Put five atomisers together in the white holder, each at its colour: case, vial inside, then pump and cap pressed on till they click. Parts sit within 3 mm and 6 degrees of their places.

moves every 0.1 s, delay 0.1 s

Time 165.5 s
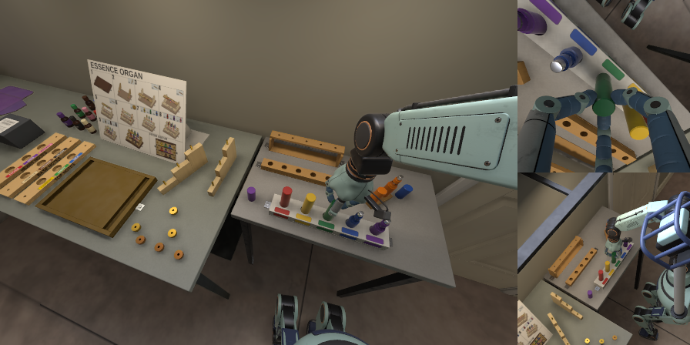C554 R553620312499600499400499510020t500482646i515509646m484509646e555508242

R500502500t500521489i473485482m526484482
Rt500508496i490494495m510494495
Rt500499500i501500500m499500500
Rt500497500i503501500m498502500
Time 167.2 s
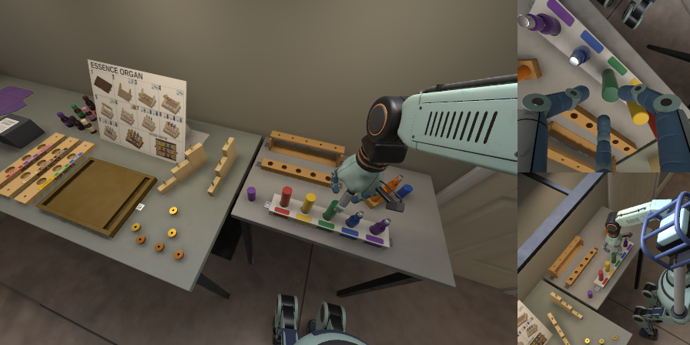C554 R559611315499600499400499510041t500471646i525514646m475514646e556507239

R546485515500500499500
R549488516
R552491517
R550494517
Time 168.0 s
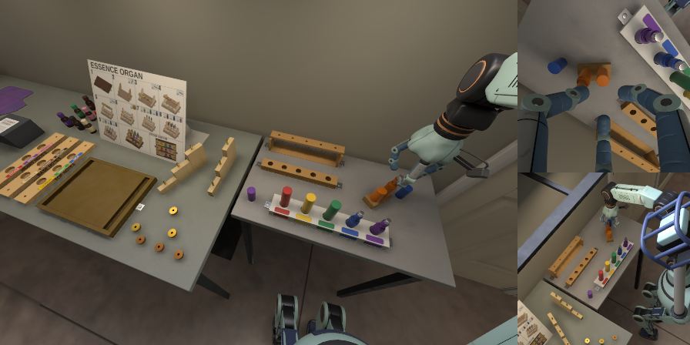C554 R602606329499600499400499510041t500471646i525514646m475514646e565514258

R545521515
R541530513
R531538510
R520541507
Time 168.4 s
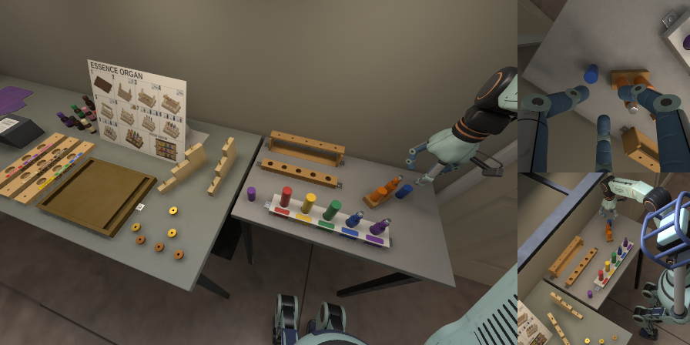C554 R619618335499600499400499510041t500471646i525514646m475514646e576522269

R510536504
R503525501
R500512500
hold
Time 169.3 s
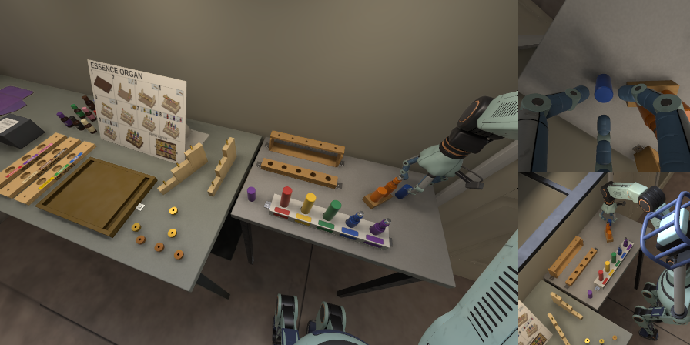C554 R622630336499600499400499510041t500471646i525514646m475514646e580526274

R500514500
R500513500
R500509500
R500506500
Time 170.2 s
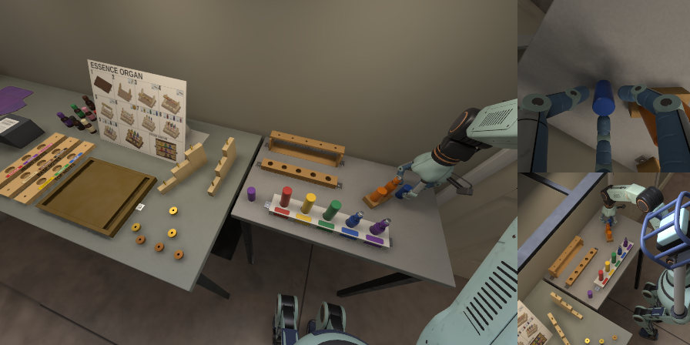C554 R622636336499600499400500510038t500473646i523514646m477513646e581528276

Rt500504500i496498500m504498500
Rt500504500i496498500m504498500
Rt500504500i496497500m504498500
Rt500504500i496497500m504498500
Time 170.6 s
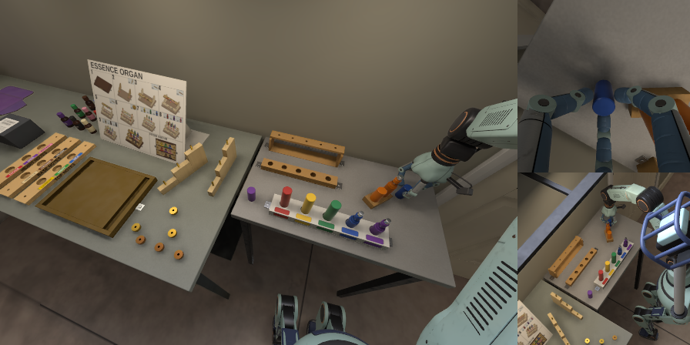C554 R622636336499600499400500510027t500478646i519511646m481511646e581528276

Rt500504500i496497500m504497500
Rt500505498i493496497m507495497
Rt500516492i479488487m520488487
Rt500525485i468482476m531482476
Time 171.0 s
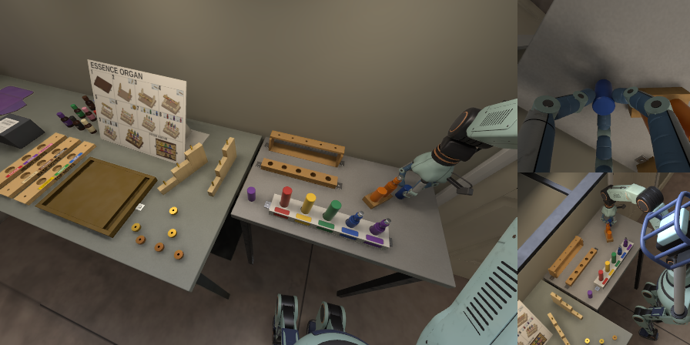C554 R622636336499600499400500510023t500480647i517510647m483510647e581528276

Rt500527483i467481473m533481473
R500498500t500526484i467482474m531481475
R500489500
R500477500
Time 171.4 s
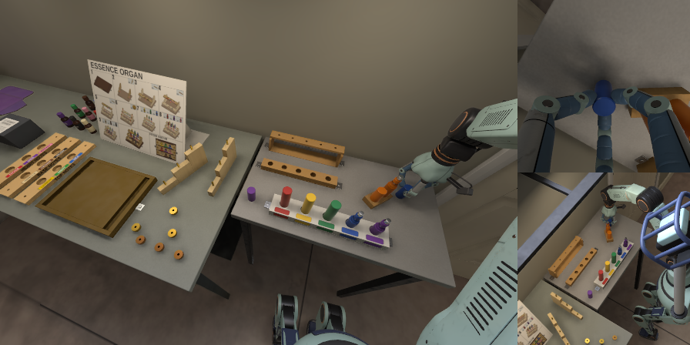C554 R622635336499600499400499510020t500482645i516509646m485510645e580527275

R499464500
R497454499
R491450496
R485448493
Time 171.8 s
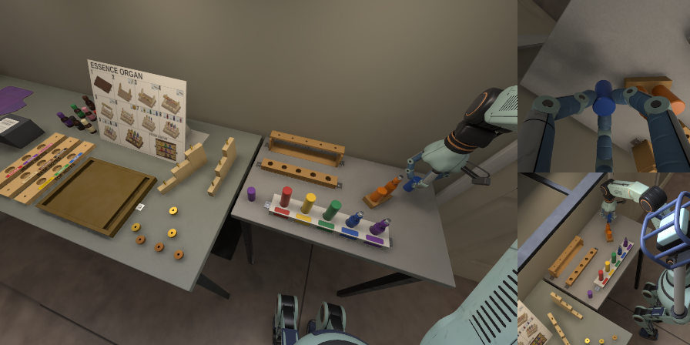C554 R621619336500600499400500510020t500482645i516509646m485510645e576521268

R476454488
R468461483
R461470479
R456478477i466483474m530480476
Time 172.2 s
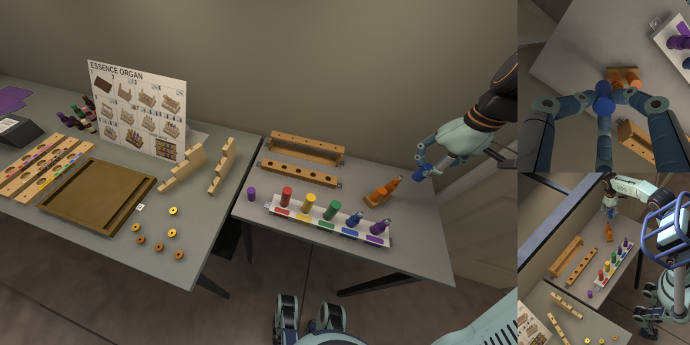C554 R609600330500600500400500510020t500482645i516509646m485510645e566513256

R453488475
R451496474
R452504474
R452510475
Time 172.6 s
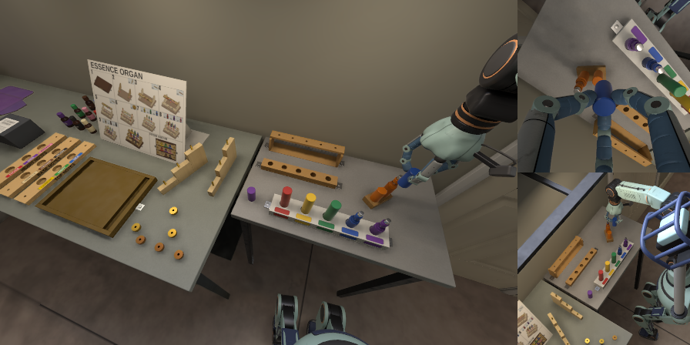C554 R589596319500600500400500510020t500482645i516509646m485510645e556507240

R456516477
R462521479
R473522485
R485518492
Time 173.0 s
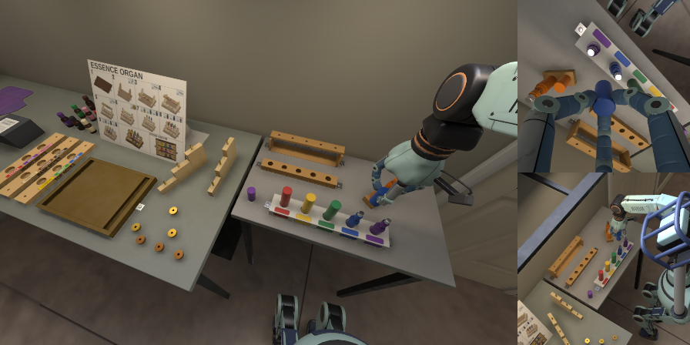C554 R572603309500600499400500510020t500482645i516509646m485510645e554506231

R494511498
hold
hold
hold
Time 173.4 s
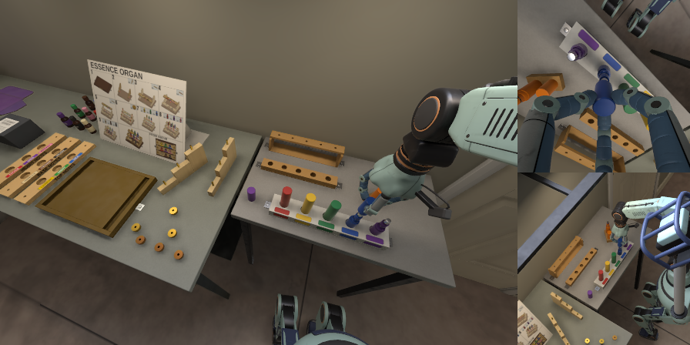C554 R569607307500600499400500510020t500482645i516509646m485510645e554506232

R500504499499500501500
R501509499
R501514499499500500500
R500517499
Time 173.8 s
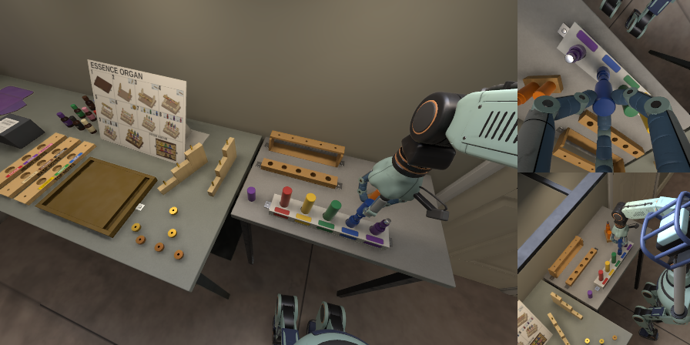C554 R569610307499600498400499510020t500482645i516509646m485510645e554506234

R500519500
R500519500
R500515500
R500511500
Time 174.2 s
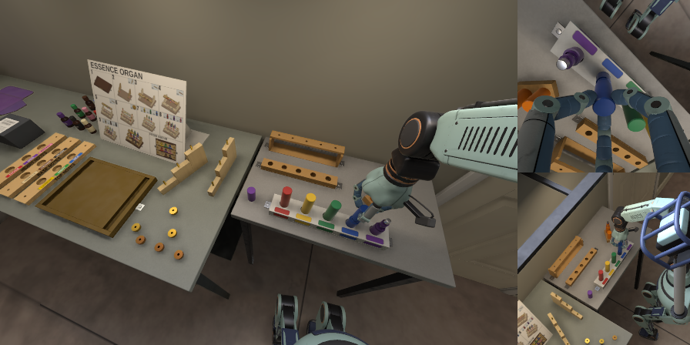C554 R569618307499600497400499510020t500482645i516509646m485510645e555507238

R500511500
R500512499
R500512500
R500513499
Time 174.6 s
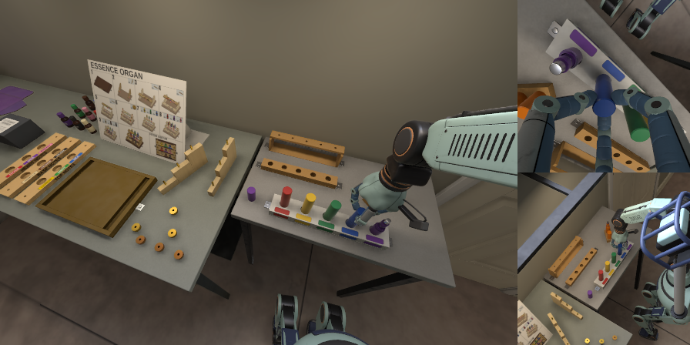C554 R569622307499600498400499510020t500482645i515509645m485510645e556507240

R500513499i468481475m531481475
hold
R500506500
R500500500
R500498500
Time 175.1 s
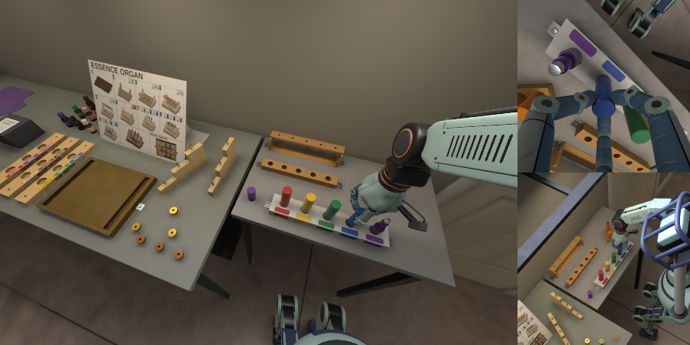C554 R569622307499600498401499510020t500482645i516509645m485509644e556507240

R500496499
R500496500
hold
hold
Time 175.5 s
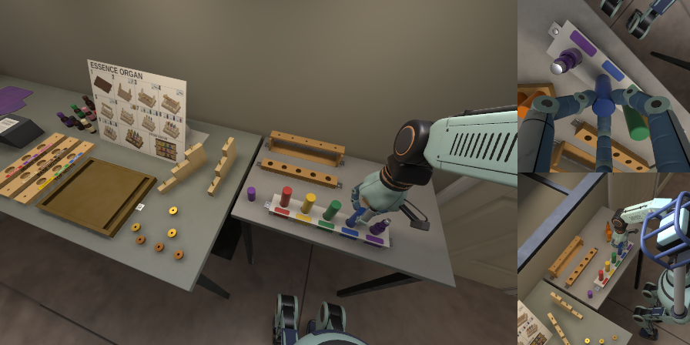C554 R569620307499600498400499510020t500482645i516509645m485509644e556507239

hold
R500501500
R500503500t500520490i474486483m524485484
Rt500507497i490495496m509495496
Rt500499500i501500500m499500500
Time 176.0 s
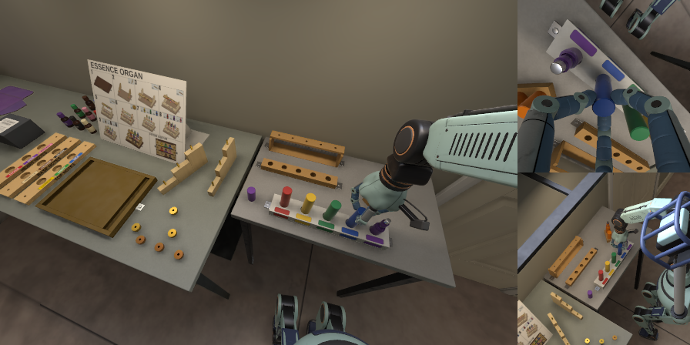C554 R569621307499600498400499510020t500481645i516509645m485509645e556507240

Rt500497500i502501500m498501500
Rt500495500i504502500m496502500
Rt500493500i506504500m494503500
Rt500494501i506505500m493503501
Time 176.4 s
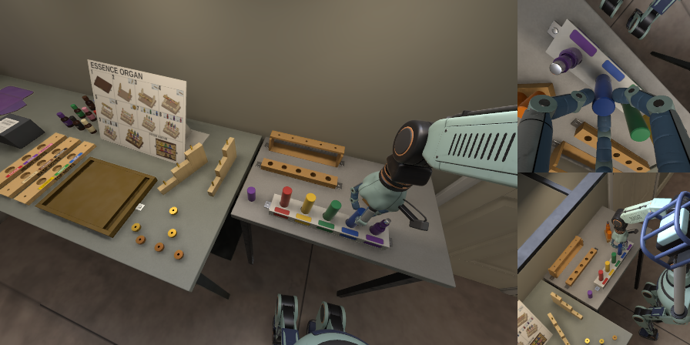C554 R569621307499600498400499510028t500477645i519510646m482511645e556507240

Ri504503500m495502501
R500499500
R500490500i501500501
R499480500
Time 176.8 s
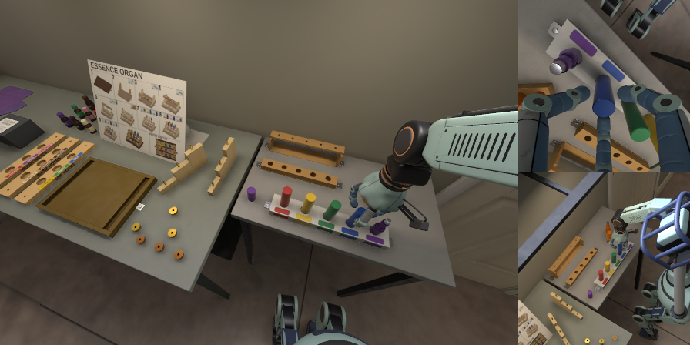C554 R569621307499600497400499510039t500472646i524514646m476514646e555507239

R493477502
R484478505
R470482511
R459486515
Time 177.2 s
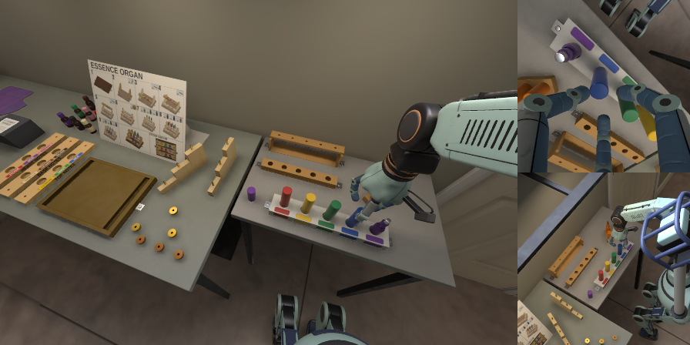C554 R564611309499600498400500510040t500472646i525514647m476514646e555506235

R452491517
R450495518
R449498518501500501500
R448501518
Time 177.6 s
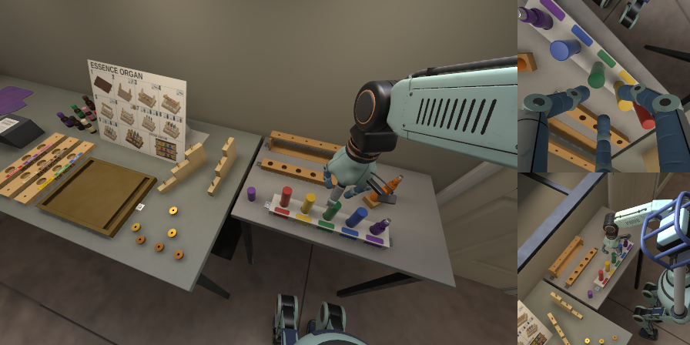C554 R544607316500600498400500510040t500472646i525514647m476514646e555508241

R448504518
R448507519
R450510518
R450513517
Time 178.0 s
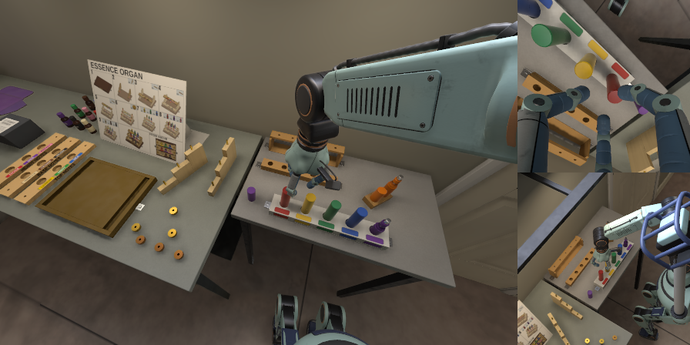C554 R522609323500600498400500510040t500472646i525514647m476514646e550511253

R451518517
R454524516501500500500
R460531514
R469534511
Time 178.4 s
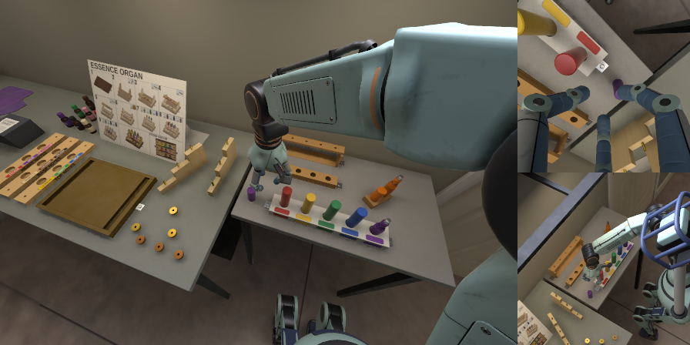C554 R501617330501600498400501510040t500472646i525514647m476514646e539518266

R482530506
R493523503
R499513500
R500505500
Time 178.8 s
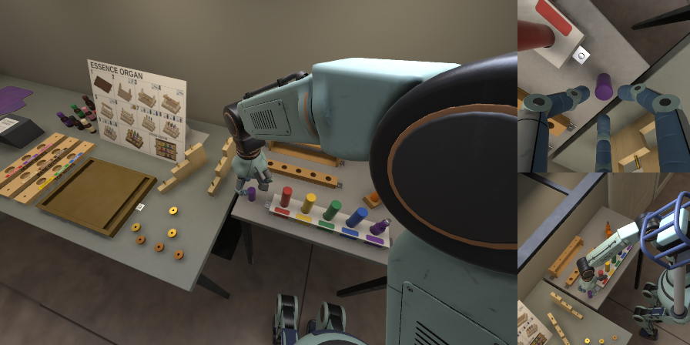C554 R494629332501600498401501510040t500472646i525514647m476514646e535522271

hold
hold
R500505500
R500511500
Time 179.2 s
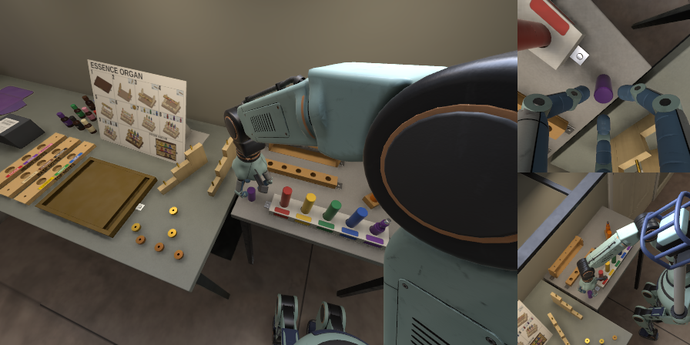C554 R494630332500600499400500510040t500472646i525514647m476514646e535522272

R501514500
R501513500
R500509500
R500505500
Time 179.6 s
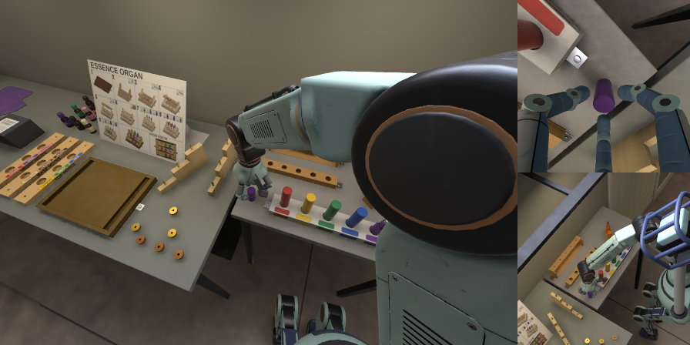C554 R494635332500600499401501510040t500472646i525514647m476514646e534524274

hold
hold
Rt500504501i495497500m503498501
Rt500504501
Rt500505500i495497499m504498500
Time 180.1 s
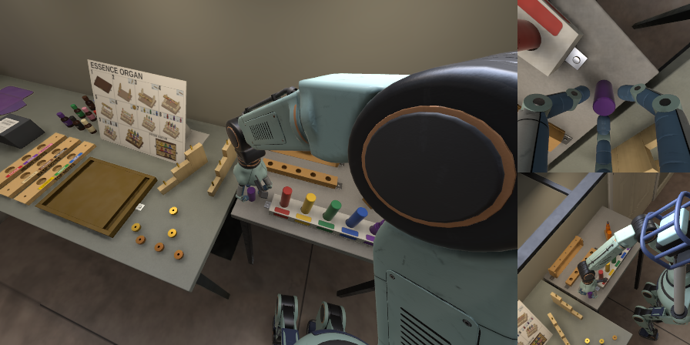C554 R494636332500600499401501510037t500474647i523513647m477513647e534524274

Rt500506500i495497500m505497500
Rt500506500i495498500m505497500
Rt500506500i496498500
Rt500502499i499500499m501500499
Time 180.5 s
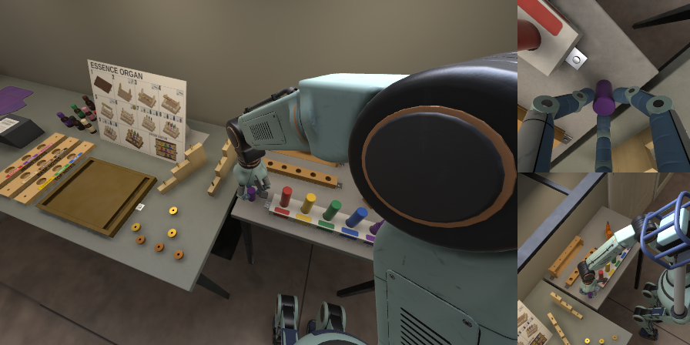C554 R494636332500600499401500510025t500480647i518510647m481511647e534524274

Rt500511494i486492492m515492492
Rt500522488i473484482m527484482
Rt500529482i465480472m535480472
R500498500t500527483i467480473m534481473
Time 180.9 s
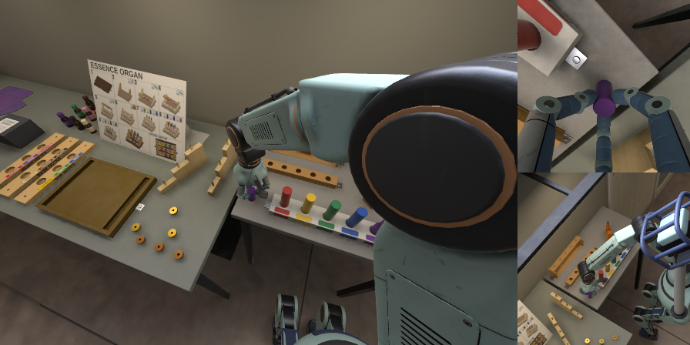C554 R494636332500600499401500510021t500482646i516509646m483509646e534524274

R500489500i468480474m534482474
R501477500
R506463498t500526484
R513454496
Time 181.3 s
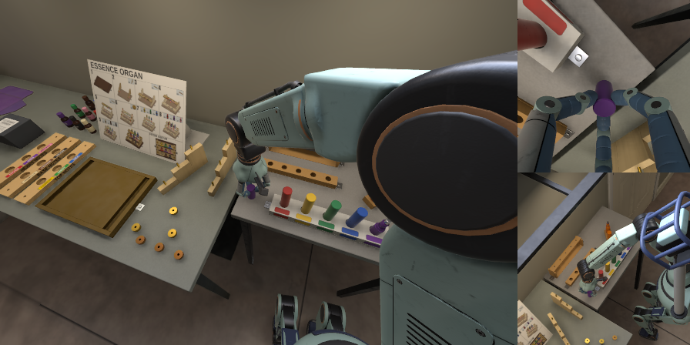C554 R495629332500600499401500510020t500483645i515510645m483510646e536520270

R523452493
R531456490
R538464487
R544471485
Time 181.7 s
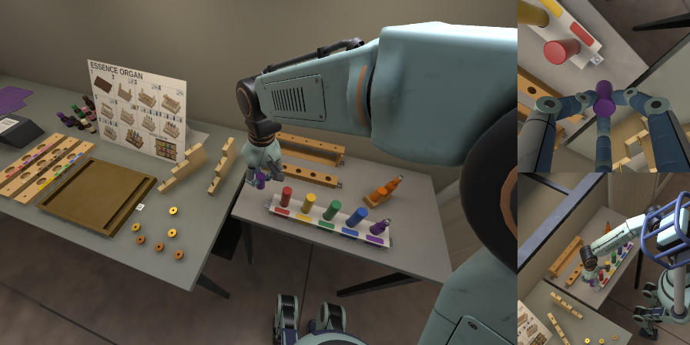C554 R506609329500600499400500510020t500483645i515510645m483510646e546513257

R548477484
R551482483
R551488483
R552492482
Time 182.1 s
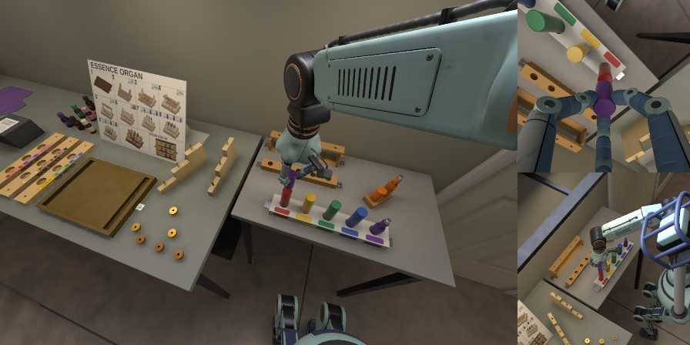C554 R527600322499600499400499510020t500483645i515510645m483509646e554508243

R553495482
R553497482
R555500482
R554503482
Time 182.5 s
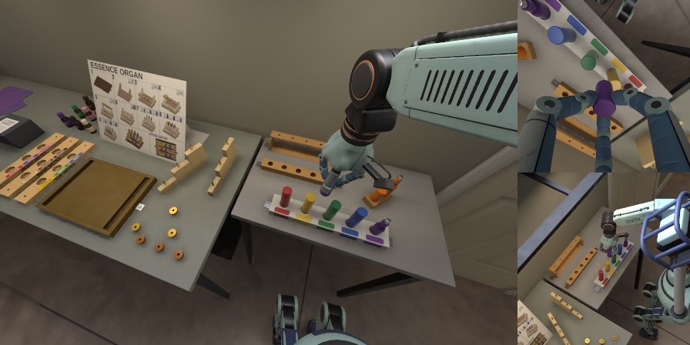C554 R550598314499600499400499510020t500483645i515510645m483509646e555506232

R553506482
R552509482
R550512483
R547515484
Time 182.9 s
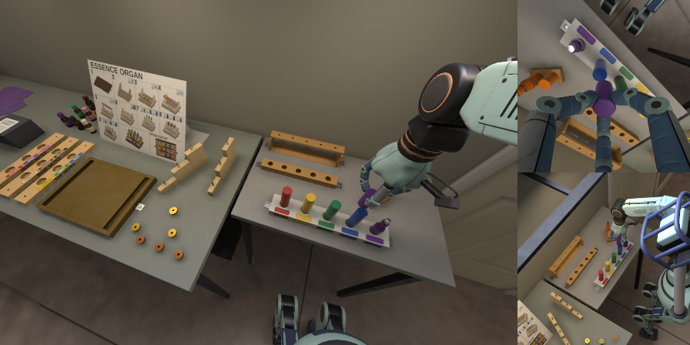C554 R572600307499600499400499510020t500483645i515510645m483509646e553506229

R535516489
R522515493
R510509497i468479474m535482473
R503503499
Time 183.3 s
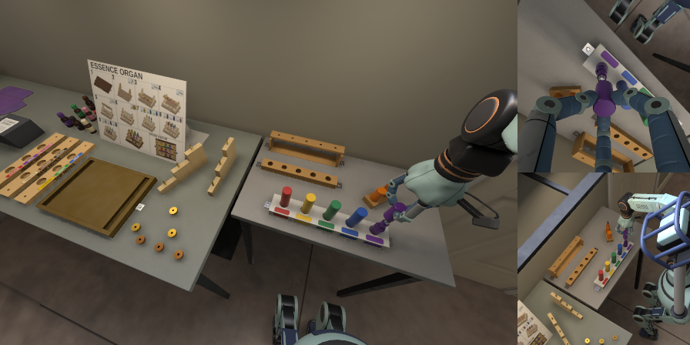C554 R585607302499600499400499510020t500483645i515510645m483509646e553506232

hold
hold
R500505499
R500510498
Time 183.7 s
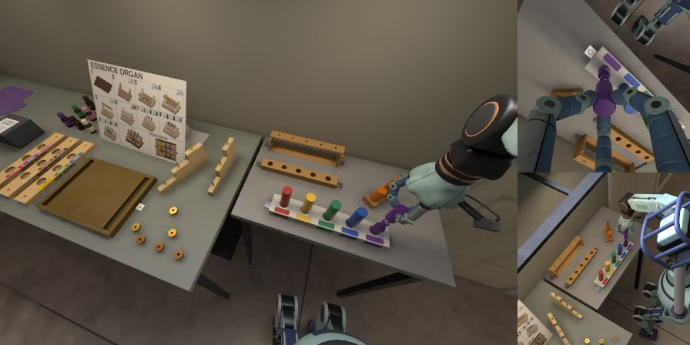C554 R585607302500600499400500510020t500483645i516509646m484510646e553506232

R500514499
R501516500
R500518500
R500519499
